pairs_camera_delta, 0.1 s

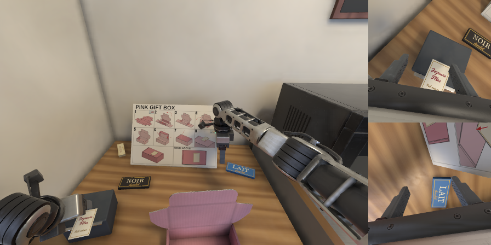R 163 137 654, 8 89 44, 15 -45 88, 82. L -314 247 412, -25 46 85, 91 -19 37, 80. Base. Camera 522, 0 -89 -45

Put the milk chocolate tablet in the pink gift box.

R: position x=+1 y=+0 z=-1 | L: position x=+0 y=+0 z=-1 rotation rx=+0.1 ry=+0.0 rz=+0.0 | base forward=+32 left=-1 turn_left=-6.1
